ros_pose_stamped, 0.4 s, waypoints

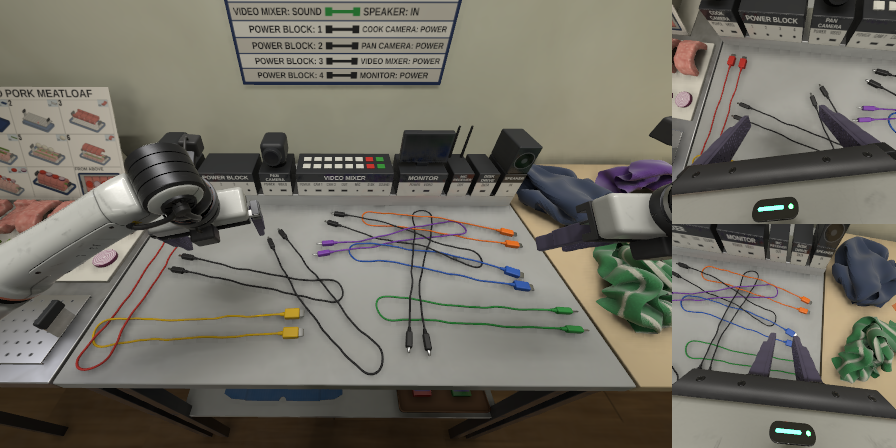R 450 -360 169, 50 -1 -87, -1 -100 0, 30. L 506 231 112, 47 16 -87, 31 -95 -1, 128. Base. Head 1 45. Camera 151 2 505, 71 1 -71, 2 -100 0
right_pose: {position: {x: 0.4500, y: -0.3595, z: 0.1694}, orientation: {x: 0.966, y: -0.003, z: 0.258, w: 0.002}}
right_gripper: {position: 0.0302}
left_pose: {position: {x: 0.5064, y: 0.2310, z: 0.1119}, orientation: {x: -0.954, y: -0.152, z: -0.254, w: 0.045}}
left_gripper: {position: 0.1280}
base: {forward: 0.0000, left: 0.0000, turn_left: 0.000}
head: {pan: 0.021, tilt: 0.784}

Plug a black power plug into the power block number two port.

right_pose: {position: {x: 0.4499, y: -0.3591, z: 0.1691}, orientation: {x: 0.966, y: -0.003, z: 0.258, w: -0.001}}
left_pose: {position: {x: 0.5378, y: 0.1666, z: 0.0669}, orientation: {x: -0.942, y: -0.216, z: -0.251, w: 0.059}}
left_gripper: {position: 0.0709}
